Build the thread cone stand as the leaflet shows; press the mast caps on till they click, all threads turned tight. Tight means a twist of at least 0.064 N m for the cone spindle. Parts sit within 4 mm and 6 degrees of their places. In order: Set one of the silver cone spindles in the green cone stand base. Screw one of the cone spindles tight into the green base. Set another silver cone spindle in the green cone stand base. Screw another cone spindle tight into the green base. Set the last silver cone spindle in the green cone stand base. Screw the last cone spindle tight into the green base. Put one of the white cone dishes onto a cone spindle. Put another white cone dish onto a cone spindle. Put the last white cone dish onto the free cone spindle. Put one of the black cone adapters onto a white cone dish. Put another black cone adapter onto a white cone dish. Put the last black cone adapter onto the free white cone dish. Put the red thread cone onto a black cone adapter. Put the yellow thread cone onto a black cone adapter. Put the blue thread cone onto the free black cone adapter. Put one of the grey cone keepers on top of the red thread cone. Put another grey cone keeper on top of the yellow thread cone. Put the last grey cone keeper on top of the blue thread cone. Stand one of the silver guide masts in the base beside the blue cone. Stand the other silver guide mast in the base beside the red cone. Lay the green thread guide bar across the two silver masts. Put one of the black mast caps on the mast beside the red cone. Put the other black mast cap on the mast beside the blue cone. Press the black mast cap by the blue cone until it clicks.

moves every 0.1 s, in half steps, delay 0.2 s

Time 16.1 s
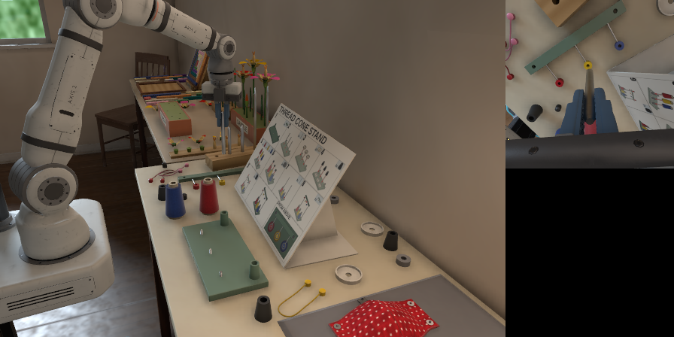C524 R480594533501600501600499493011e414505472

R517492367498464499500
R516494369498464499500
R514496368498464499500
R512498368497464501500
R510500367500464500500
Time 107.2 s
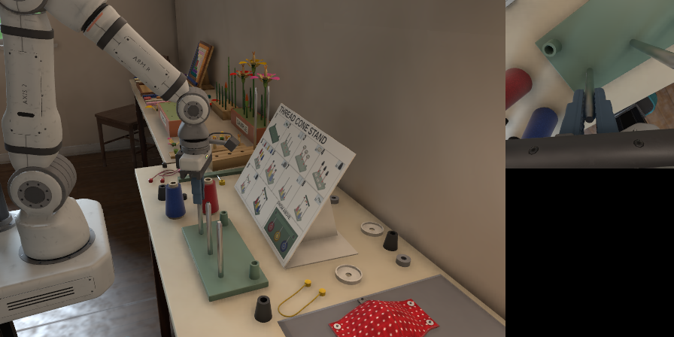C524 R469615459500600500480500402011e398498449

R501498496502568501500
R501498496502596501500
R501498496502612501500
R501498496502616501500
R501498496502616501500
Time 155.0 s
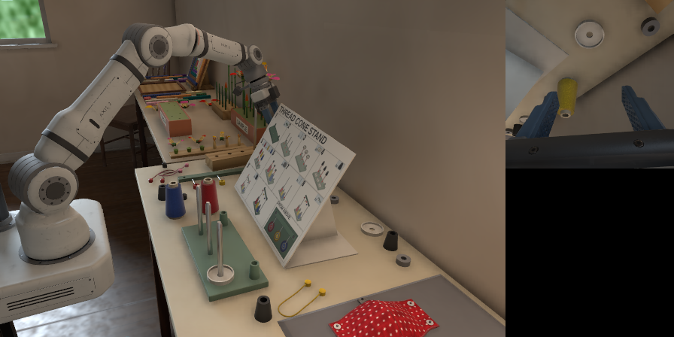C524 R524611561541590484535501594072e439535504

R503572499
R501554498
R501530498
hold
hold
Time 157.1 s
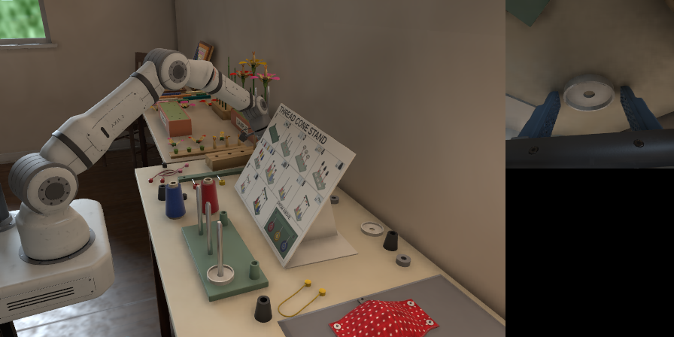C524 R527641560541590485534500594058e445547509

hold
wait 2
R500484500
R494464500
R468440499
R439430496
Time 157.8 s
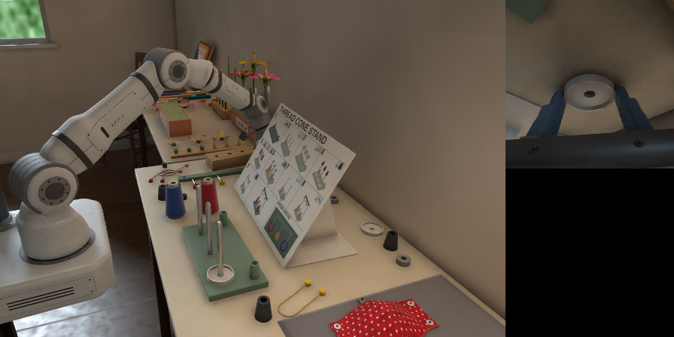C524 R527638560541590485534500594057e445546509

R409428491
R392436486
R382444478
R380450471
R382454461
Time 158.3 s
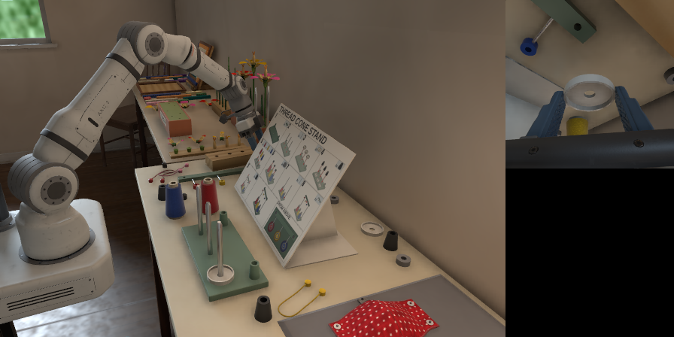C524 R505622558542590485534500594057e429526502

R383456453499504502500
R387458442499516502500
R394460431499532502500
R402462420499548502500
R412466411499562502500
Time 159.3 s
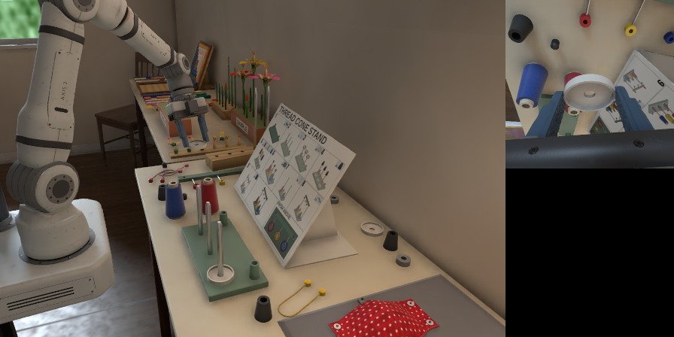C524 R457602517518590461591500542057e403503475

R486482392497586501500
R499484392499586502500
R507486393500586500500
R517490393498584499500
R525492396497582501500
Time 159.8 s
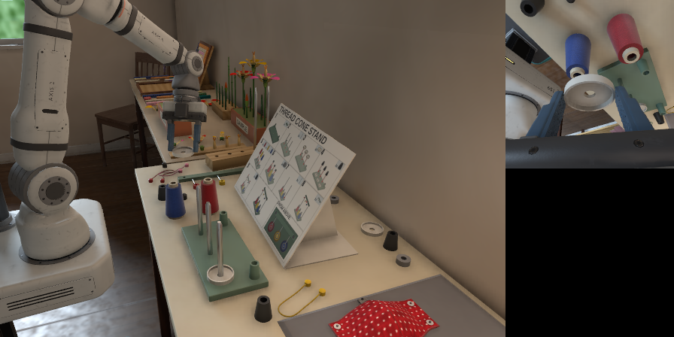C524 R455598493489590459597501476057e402500462

R536494396499578502500
R544498397500572500500
R547506407498560499500
R543510420498546499500
R534514445498530499500
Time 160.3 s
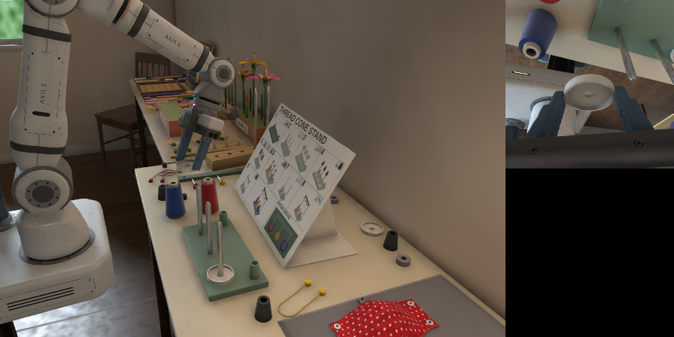C524 R463598467465590474562501422057e407500455

R524514466498518499500
R512508485
hold
R500500500
hold
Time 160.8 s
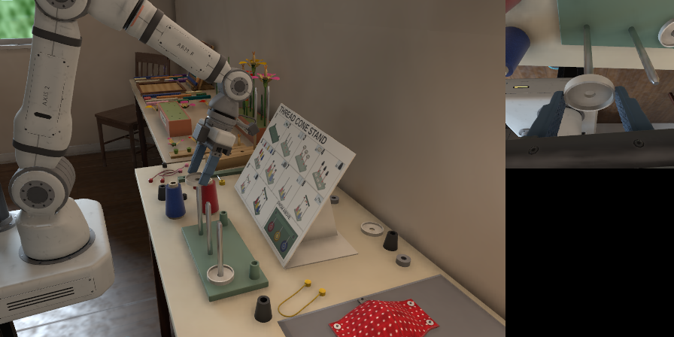C524 R469600458462590478550500413057e413502453

R500502500
R500508500
R500516500
R500522500502500501500
R502528501
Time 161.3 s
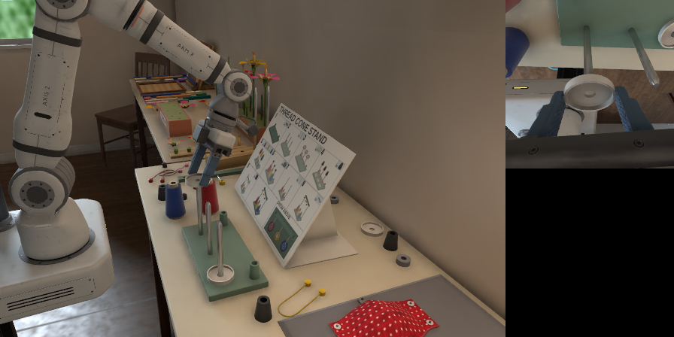C524 R469602459462590478550500413057e413502453

R502538501
R499550502
R497562501
R498572499
R500576500
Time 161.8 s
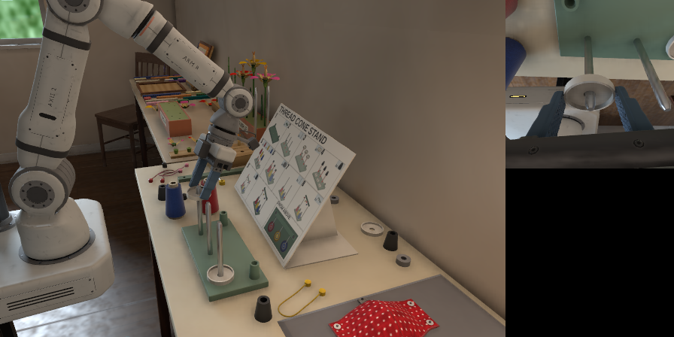C524 R469613459462590479550501413057e420504455

R500576500
R500574500
R498572499
R498556499
R500538500
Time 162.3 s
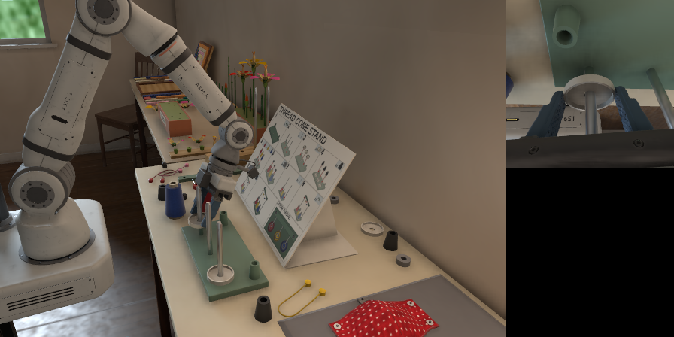C524 R469632459461590479550501413057e432510458

R500518500
hold
hold
R500500500500500500511
hold
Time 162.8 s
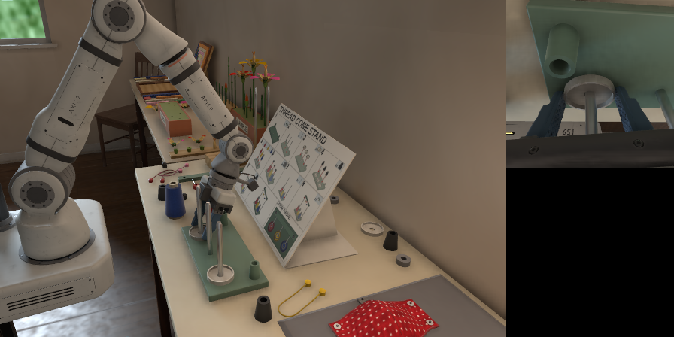C524 R469638459462590479550501413057e436512458

hold
hold
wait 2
R500484500
R500466500501500498500
R504442501501500496500
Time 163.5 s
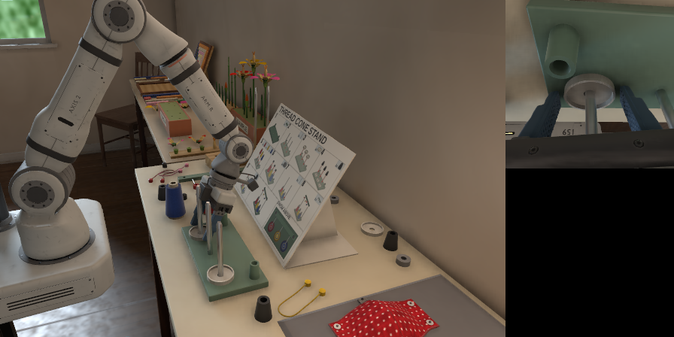C524 R469637459461590479550501413068e435511458

R507424503501502496500
R521404508502502494500
R533392515505502491500
R548388521506504490500
R559392525507504488500
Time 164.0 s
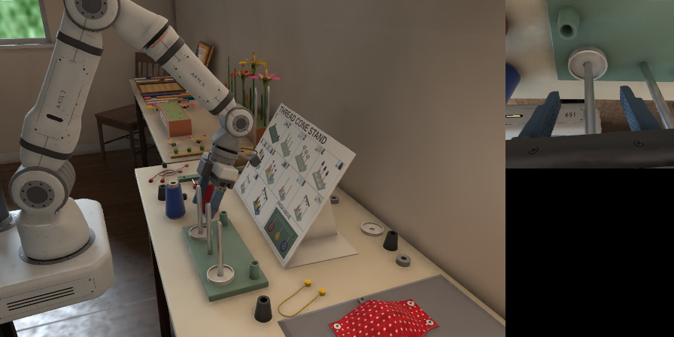C524 R473616460466592482549501413068e422505455

R572398530507504488500
R581404535507504488500
R589414536507504488500
R594422538508504486500
R599426542508504484500
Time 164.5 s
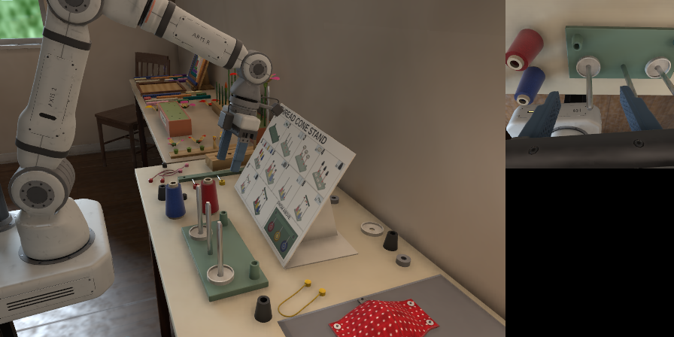C524 R490590468476596488546501411068e419504455

R603432544506504483500
R608440543506504485500
R609446544506504485500
R611454545508504486500
R611462547507502488500
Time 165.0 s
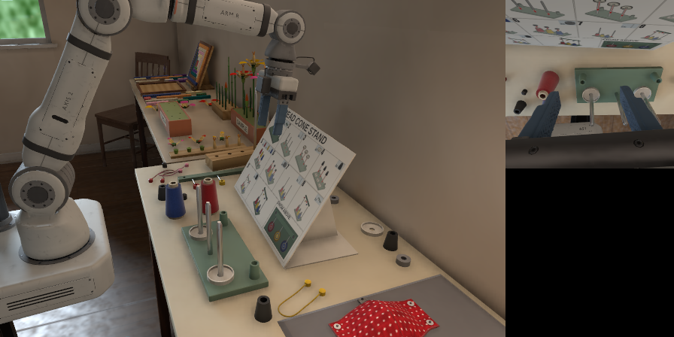C524 R516573478488599494543500410068e433511459

R612474547505502487500
R611486547504502489500
R596504539504504491500
R578522530503502493500
R549530519
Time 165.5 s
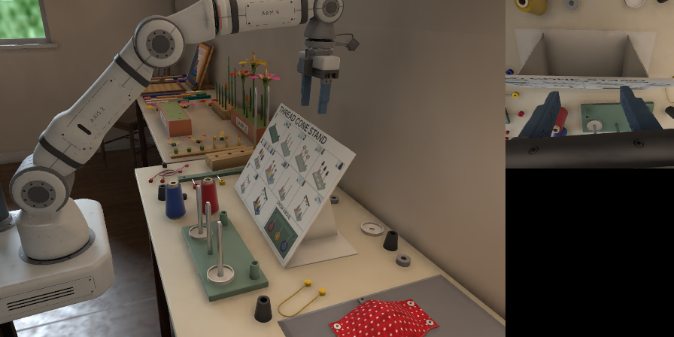C524 R543566489498600499541500409068e457530467

R524528511
R507516503
R502508501
hold
hold
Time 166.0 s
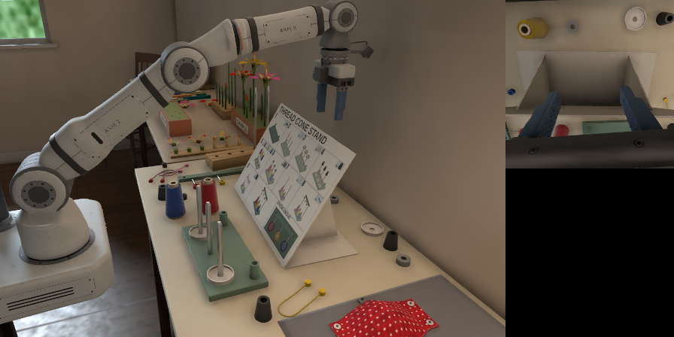C524 R549572492500600500541500409068e463539469

hold
hold
Re494486498
hold
Re493472497
R500502500e493468497
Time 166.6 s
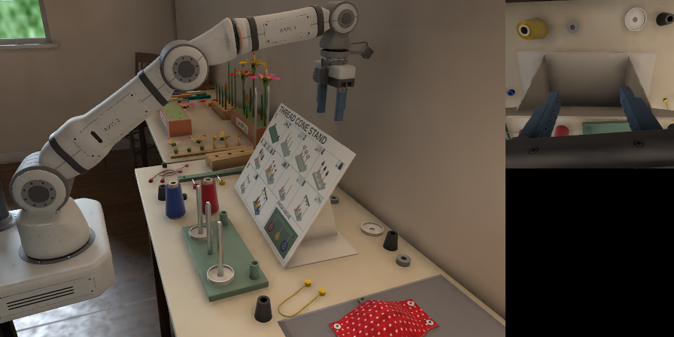C524 R549572492500600500541500409068e463536469

Re491460496
Re491462496
Re492460499
Re493456497
Re493454497
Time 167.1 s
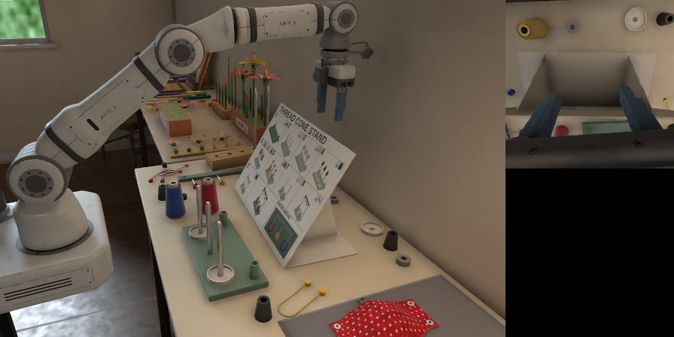C524 R549572492500600500541500409068e461527468

R498502499e493452497
Re494452498
Re496452499
R500498500e498452499
Re498452499
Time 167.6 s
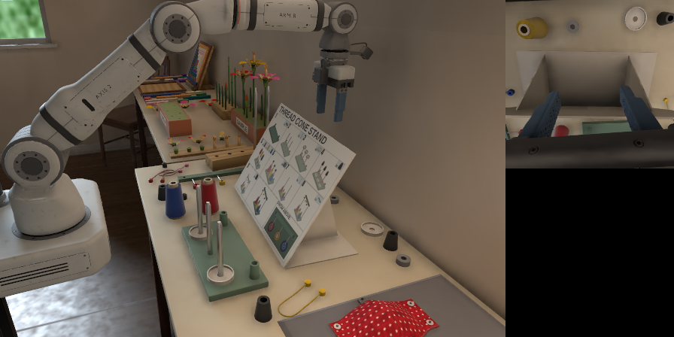C524 R549572492500600500541500409068e460516468

Re500452500
Re502454501
R498500499e502456501
Re502458501
Re504460500
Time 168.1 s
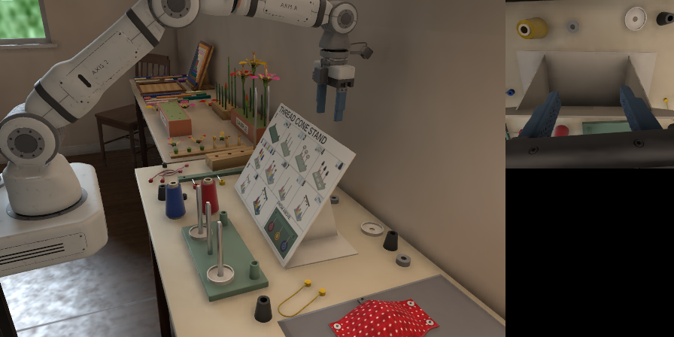C524 R549572492500600500541500409068e460504468

Re504462500
Re504466500
Re504468500
R500498500e504472501
Re504476501
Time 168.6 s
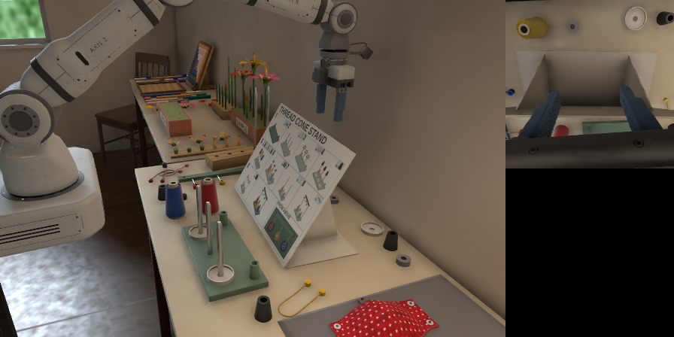C524 R549572492500600500541500409068e462495468

R498498499e502478501
Re502480501
hold
R500498500e502490501
hold
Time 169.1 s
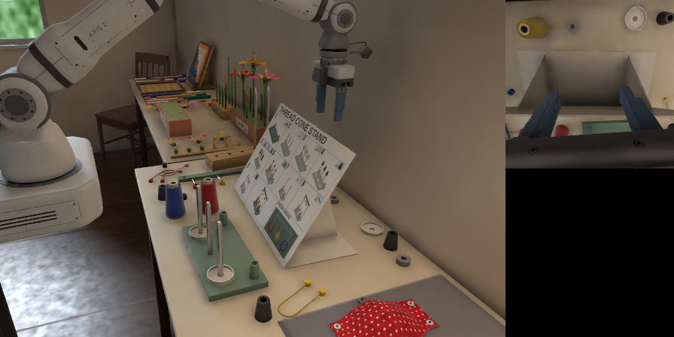C524 R549572492500600500541500409068e463490469

hold
hold
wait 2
R497498501 B501500499
R494498500 B503500498
R487500499 B505500496
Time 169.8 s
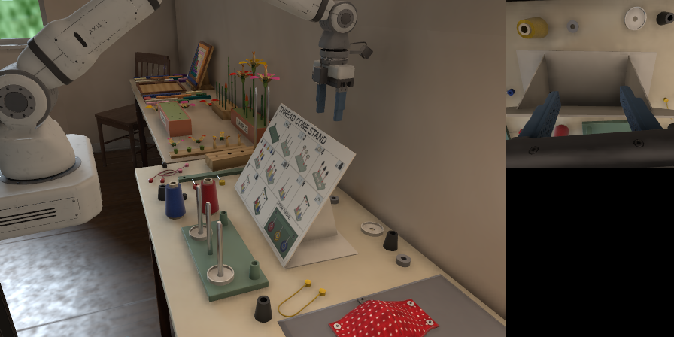C524 R549572492500600500541500409068e463489469

R482500497 B508500494
R478498496 B511500491
R476498495 B513500488
R472500494500498500500 B514499486
R467498496 B515499485
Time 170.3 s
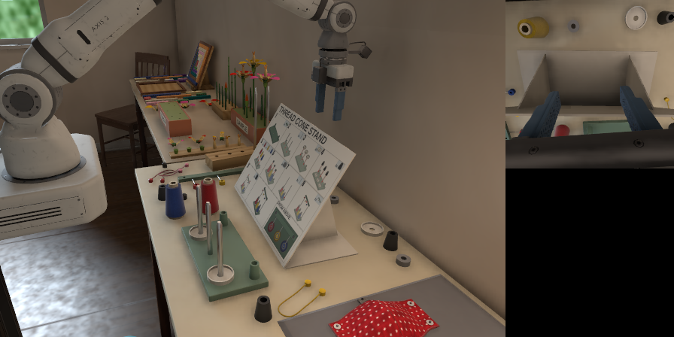C524 R549572492500600500540500408068e464485469

R466498500500498500500 B516498486
R466500507500496500500 B516498487
R464498511 B516497488
R466498514500496500500 B515497490
R468500515500496500500 B514496492
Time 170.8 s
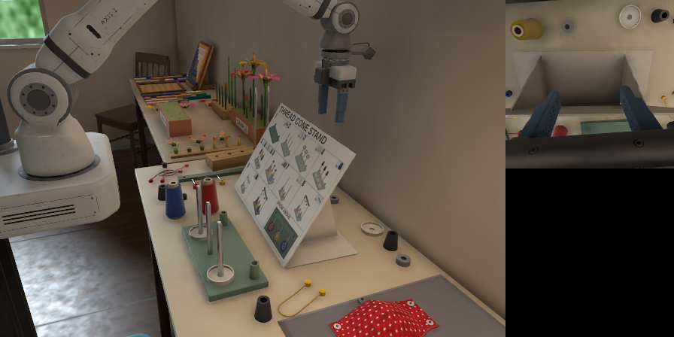C524 R550572489500600500538500408068e466478469

R472500514500494500500 B512496494
R477498514 B510495496
R481498515500496500500 B507495498
R484498512 B504495499
R491498508502498501500
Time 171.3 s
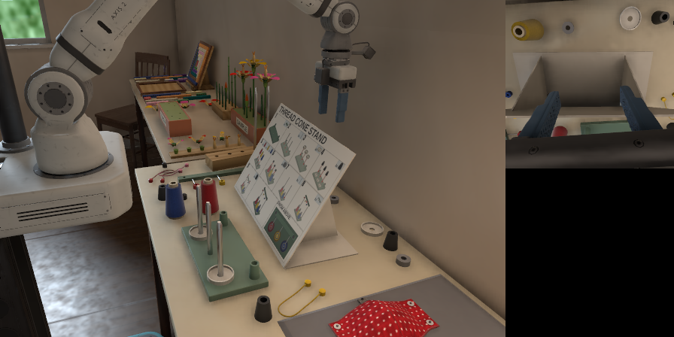C524 R550572490500600500539500408068e468475470

hold
hold
R500500500
hold
hold
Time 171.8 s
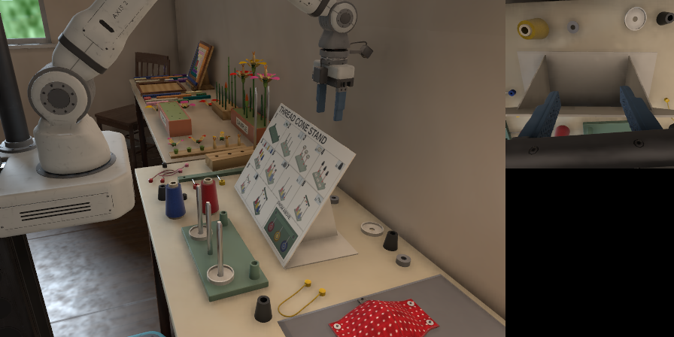C524 R549572492500600500540500408068e468474471

R503490488500502500503 B500500500
R509484471500506500500
R526496441501512498500
R545520419501516498500
R562554418501524498500
R570582433501528498500
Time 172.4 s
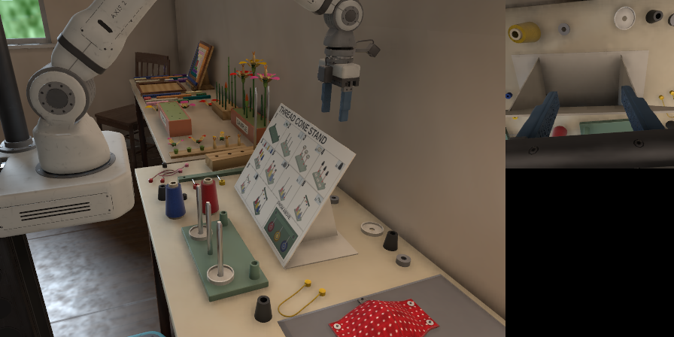C524 R554572482501600501533500406071e470476466

R572602455501532498500
R572610469499534496500
R565616484499534496500
R557620492499534496500
R544618498499530496500
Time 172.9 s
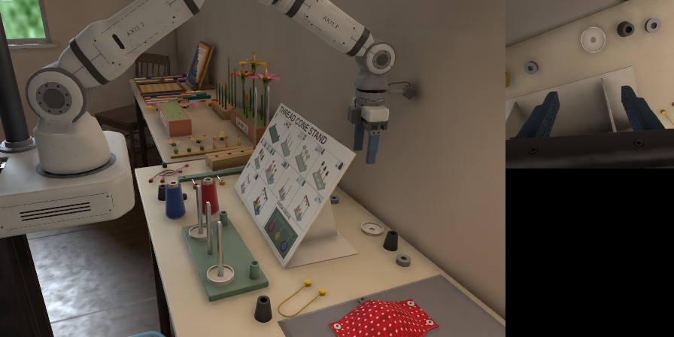C524 R572596470503600500506500400071e488496462

R534612499499526496500
R522600502499520498500
R513588504501516498500
R508566502501510498500
R502544501501506498500
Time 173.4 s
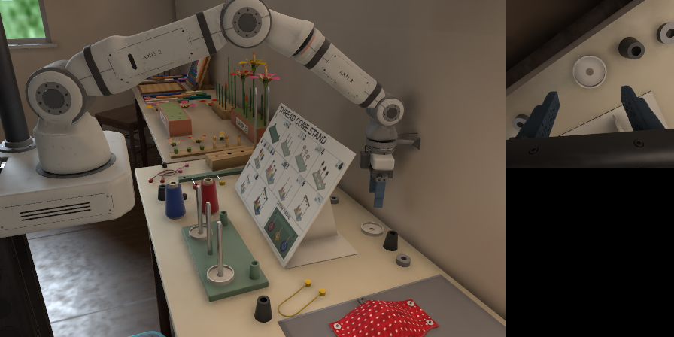C524 R580626470504600499484500401071e498518463

R500522500
hold
hold
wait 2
R500524500
R500548500
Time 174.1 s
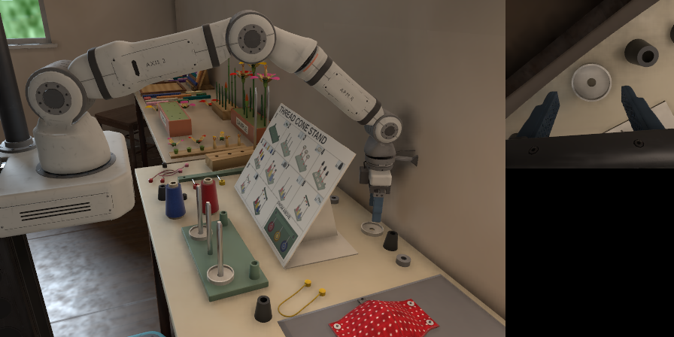C524 R580630470505600499482500402071e499522463

R498564499
R500556500
R498536499
hold
hold
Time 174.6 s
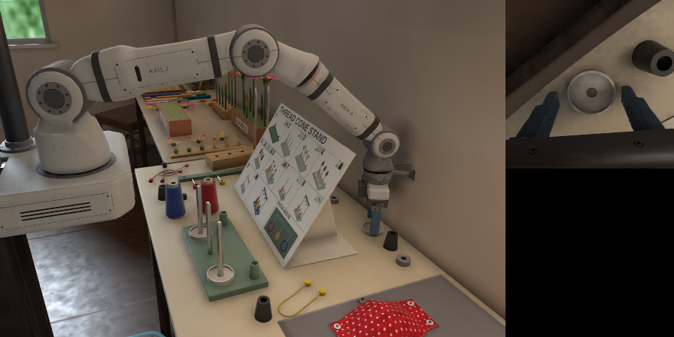C524 R580642470505600499483500402071e501531464

R500498500500500500481
hold
R500500500
hold
hold
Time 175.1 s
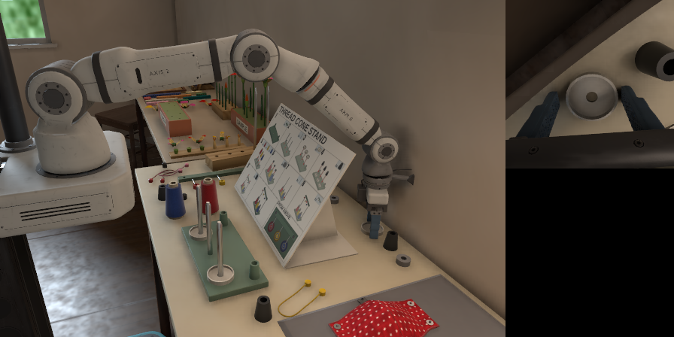C524 R581642470505600499483500402063e501531464

hold
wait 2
R499486498
R498472493
R499456477500498500500
R497450460500496500500
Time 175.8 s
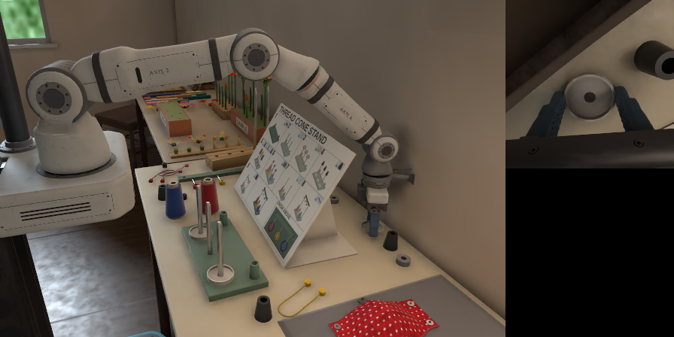C524 R580640470505600499483500402057e501529463

R498448449500496500500
R499452446
R504468438
R510484432500502500500
R513492422500504500500
